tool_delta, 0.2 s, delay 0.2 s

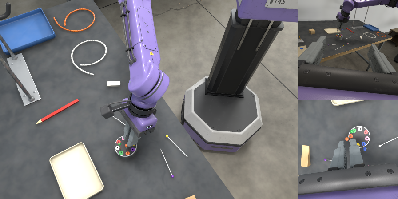R -47 660 266, -23 94 -26, -55 9 83, 13. L 468 511 281, -99 7 10, 10 1 100, 94. Camera 785, 1 86 51, 100 -1 0

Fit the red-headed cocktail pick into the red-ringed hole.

R487504478494502534500 L500500500
